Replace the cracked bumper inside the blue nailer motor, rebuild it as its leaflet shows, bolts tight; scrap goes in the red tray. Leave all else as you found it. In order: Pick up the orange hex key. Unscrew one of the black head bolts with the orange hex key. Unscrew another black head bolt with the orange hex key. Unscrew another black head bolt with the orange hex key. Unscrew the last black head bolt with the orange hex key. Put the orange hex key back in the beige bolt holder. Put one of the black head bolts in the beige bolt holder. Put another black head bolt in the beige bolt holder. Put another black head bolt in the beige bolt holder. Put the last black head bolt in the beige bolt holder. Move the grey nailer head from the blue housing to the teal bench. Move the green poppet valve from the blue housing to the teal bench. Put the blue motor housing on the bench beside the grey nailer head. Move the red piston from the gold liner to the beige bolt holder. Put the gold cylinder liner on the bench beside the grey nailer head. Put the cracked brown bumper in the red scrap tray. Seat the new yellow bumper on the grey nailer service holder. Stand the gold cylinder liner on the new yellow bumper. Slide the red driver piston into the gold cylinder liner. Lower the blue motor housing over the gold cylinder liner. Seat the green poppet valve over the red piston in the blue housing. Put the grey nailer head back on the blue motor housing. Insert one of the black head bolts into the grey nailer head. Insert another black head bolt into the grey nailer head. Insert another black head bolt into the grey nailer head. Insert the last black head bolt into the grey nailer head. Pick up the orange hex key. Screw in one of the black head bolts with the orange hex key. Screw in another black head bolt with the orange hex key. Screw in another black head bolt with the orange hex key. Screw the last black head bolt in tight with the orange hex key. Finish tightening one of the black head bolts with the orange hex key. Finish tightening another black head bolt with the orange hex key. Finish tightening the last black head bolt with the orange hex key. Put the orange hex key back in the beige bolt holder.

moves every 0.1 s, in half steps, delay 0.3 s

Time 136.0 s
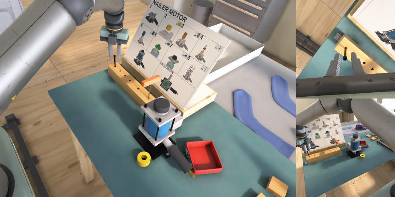C545 R478638448500600500599500488024e464548364

R511442474
R523450445
R532468421
R538478409
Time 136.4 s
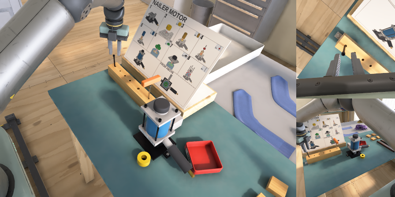C545 R478632446500600500599500488024e464544362

R538480407e522446425
R540480405
R540480405
R538480407
